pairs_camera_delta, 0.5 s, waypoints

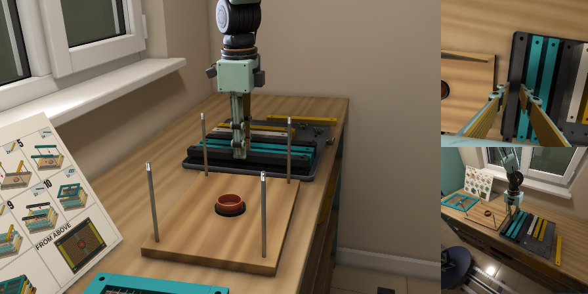R 58 0 1134, 5 93 37, 34 -37 87, 29. Base. Camera 492, -5 -93 -37

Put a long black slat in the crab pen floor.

position x=+8 y=-148 z=-128 rotation rx=+0.0 ry=+5.1 rz=+2.4 grip=-17 | base forward=+0 left=+0 turn_left=+0.0
